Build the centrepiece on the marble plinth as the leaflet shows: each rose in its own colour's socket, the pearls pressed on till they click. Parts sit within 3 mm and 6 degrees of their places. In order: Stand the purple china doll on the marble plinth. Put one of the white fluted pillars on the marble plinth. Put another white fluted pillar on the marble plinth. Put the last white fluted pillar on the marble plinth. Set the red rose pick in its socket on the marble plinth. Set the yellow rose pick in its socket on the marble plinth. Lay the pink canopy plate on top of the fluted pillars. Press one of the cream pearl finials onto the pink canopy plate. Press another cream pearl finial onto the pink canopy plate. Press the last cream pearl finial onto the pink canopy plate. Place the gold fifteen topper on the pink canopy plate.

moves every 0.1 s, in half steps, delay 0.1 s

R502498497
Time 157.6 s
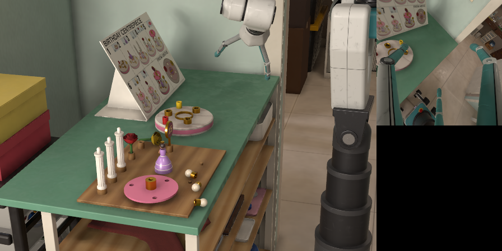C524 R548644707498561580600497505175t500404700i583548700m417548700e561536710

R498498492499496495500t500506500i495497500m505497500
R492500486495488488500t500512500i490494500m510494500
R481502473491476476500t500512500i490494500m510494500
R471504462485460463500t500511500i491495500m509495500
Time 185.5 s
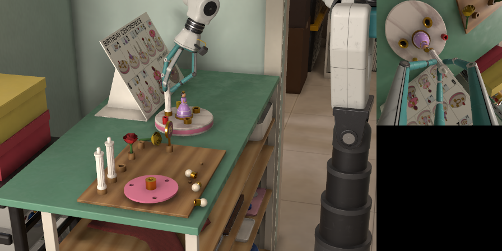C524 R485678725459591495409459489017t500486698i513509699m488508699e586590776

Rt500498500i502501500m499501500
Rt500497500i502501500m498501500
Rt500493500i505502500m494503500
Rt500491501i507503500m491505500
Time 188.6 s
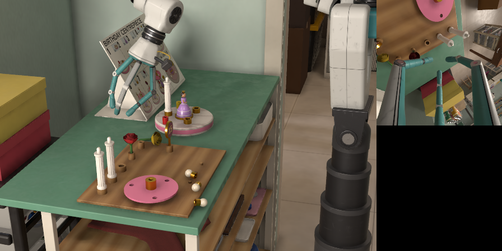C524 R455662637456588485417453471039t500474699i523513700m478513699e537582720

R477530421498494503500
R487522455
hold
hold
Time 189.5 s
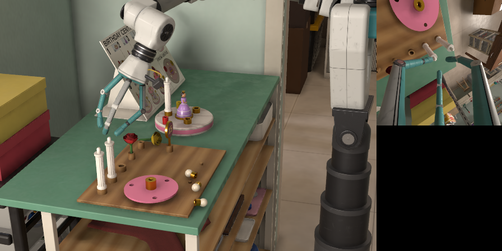C524 R450667622455587482419451468039t500474699i523513700m478513699e532587707

hold
hold
R503500499
hold
hold
R501498498
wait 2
R501514498
R503534499
R503558499
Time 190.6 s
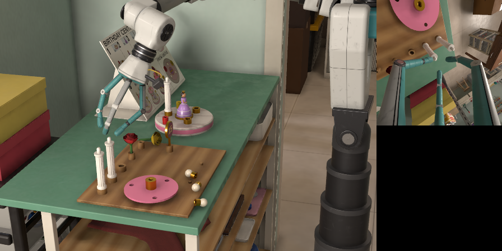C524 R450668622455587482419451468039t500474699i523513700m478513699e532587707

R501572498t500502500i497499500m502498500
R501568498502502501500t500504500i496498500m504497500
R501554498t500504500i496497500
R502532497t500504500i497498500m503498500
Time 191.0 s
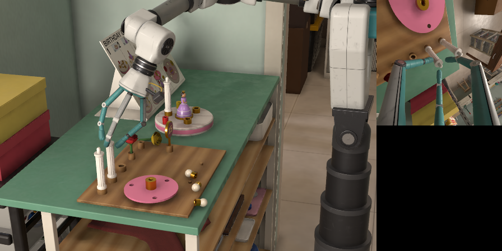C524 R450678622455587482418451468035t500476699i520512700m480512699e531592706

R502514497500500500500t500504499i495497498m505497498
Rt500501500i499499500m501499500
R503500499t500502499i496498499m503498499
Rt500506498i492496498m507496498
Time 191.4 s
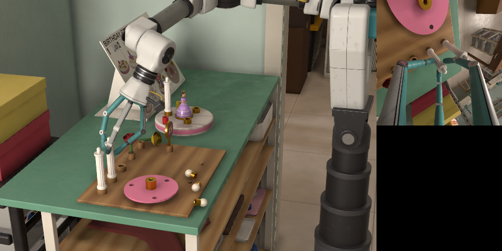C524 R450682622455587483418451469025t500480699i516509699m484509699e531594705

Rt500503501i497499501m502499501
Rt500496502i503502502m497502502
Rt500499500i498498499m502499499
Rt500508497i489493496m511494496
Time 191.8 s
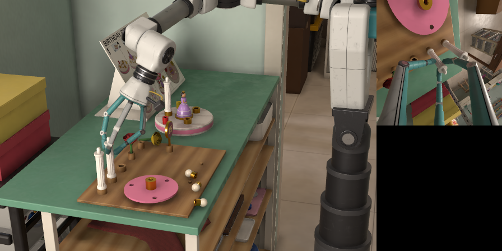C524 R450682622455587483418451469021t500482699i514509700m485508699e531594706

Rt500513496i485491494m515491495
Rm513493496
hold
hold
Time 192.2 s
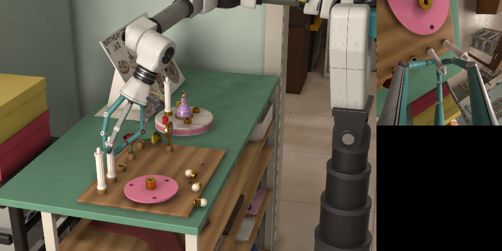C524 R450682622455587483418452469016t500484698i512507698m488507698e531594706

R502482497t500509498
R502464501
R514440520500502500500
R527424546501506498500
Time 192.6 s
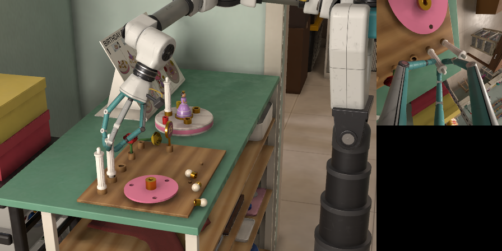C524 R450678623455587483418452469016t500484699i512506698m488507698e531592707

R543412576501512498500
R557410601500514496500
R568412617500516496500e555428608
R571416625500518496500e564432612
